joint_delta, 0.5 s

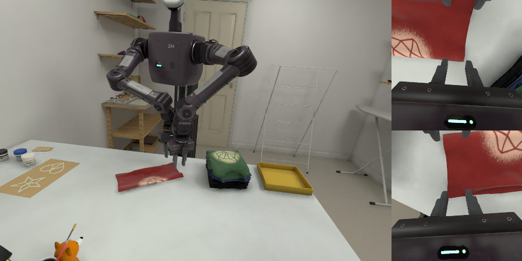R joints 58 -8 -104 80 -66 -34 116, 295 153 71, 8 13 -99, 84 -55 0, 34. L joints 86 51 -133 107 -44 -10 18, 352 242 71, -5 -8 -100, -84 54 0, 34. Torso joints 826. Base. Camera 1079 661 548, -85 -40 -34, -45 89 7

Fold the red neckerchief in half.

R481497473465548502463500 L424492553453503484471500 B500500500
